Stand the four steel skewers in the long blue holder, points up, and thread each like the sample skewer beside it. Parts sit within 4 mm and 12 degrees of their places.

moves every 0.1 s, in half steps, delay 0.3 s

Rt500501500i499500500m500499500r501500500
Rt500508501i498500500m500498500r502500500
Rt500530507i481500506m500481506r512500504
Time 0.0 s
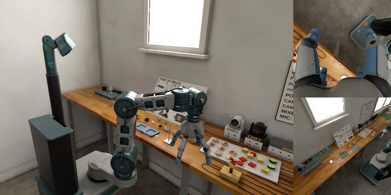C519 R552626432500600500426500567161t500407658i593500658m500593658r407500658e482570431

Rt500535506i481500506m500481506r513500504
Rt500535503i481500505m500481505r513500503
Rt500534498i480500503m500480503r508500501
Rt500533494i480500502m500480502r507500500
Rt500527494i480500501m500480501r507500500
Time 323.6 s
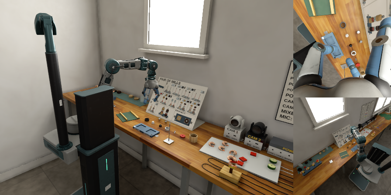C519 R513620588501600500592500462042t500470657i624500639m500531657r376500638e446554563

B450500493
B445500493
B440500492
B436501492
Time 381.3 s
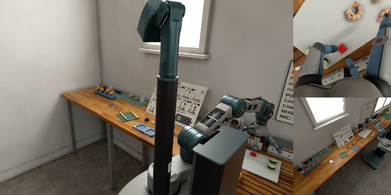C519 R669660494500600500554500584042t500470657i624500638m500530658r376500638e607581462

R500536500
R501528498
R500518500
R500510500
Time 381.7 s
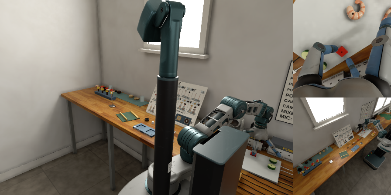C519 R669668494500600500554500584042t500470657i624500638m500530658r376500638e608584462

hold
hold
hold
hold
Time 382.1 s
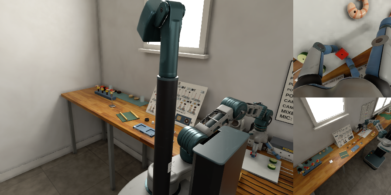C519 R670670494500600501554500584042t500470657i624500638m500530658r376500638e608584462

Rt500505500m500495500
hold
Rm500495500
Rt500502500
Rt500503499i499500501m500495498r501500501
Ri496500503m500495498r503500503
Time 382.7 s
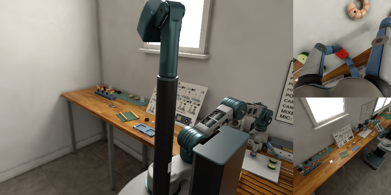C519 R670670494500600501554500584033t500474657i624500638m500526658r376500638e608584462

Ri495500504r505500504
Ri495500504r505500504
Ri493500505r504500503
Rr506500505
Ri495500504r506500505
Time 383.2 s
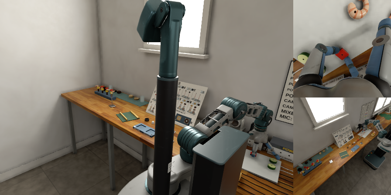C519 R670670494500600500554500584029t500476657i620500642m500523657r380500642e608584462

R500498500
R500478500i497500502r501500501
R496454501r499500499
R485424502
